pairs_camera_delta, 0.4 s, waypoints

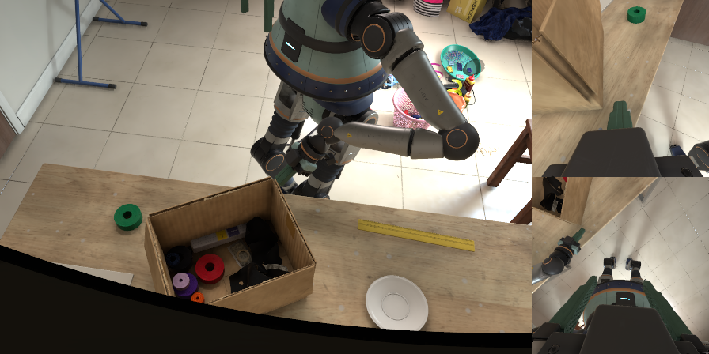R -22 -371 1017, -1 58 81, -60 -65 46, 80. L 19 28 1189, -62 62 48, -36 -76 53, 0. Camera 1860, 1 -58 -81

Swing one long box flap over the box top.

R: position x=+0 y=+0 z=+0 | L: position x=-2 y=+31 z=-9 rotation rx=+0.0 ry=+1.0 rz=-0.1 grip=+1
